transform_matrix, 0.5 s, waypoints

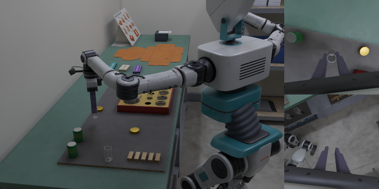R 405 -377 183, 0 0 -100, 25 -97 0, 24. L 385 564 94, 1 1 -100, 91 -41 0, 29. Base. Camera -924 1153 802, 76 -50 -41, -56 -82 -3
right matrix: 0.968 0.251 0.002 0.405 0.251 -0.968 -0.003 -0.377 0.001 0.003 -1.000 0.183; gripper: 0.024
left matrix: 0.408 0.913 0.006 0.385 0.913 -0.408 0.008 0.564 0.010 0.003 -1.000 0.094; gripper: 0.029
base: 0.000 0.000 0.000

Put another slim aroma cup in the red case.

right matrix: 0.968 0.251 0.002 0.405 0.251 -0.968 -0.002 -0.377 0.001 0.002 -1.000 0.183
left matrix: 0.408 0.913 0.002 0.410 0.913 -0.408 -0.002 0.390 -0.001 0.002 -1.000 0.182; gripper: 0.024
